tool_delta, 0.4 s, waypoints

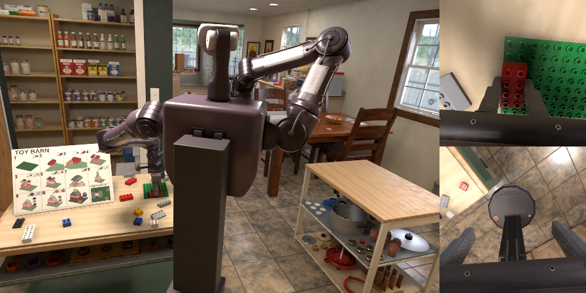R 99 342 1121, 0 100 0, 97 0 -23, 110. L -294 749 1363, 0 100 0, -28 0 96, 30. Base. Camera 789, 2 33 94, 100 -5 0

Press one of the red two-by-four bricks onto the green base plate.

R499501500500500500500 L500500513500500500470 B500500500
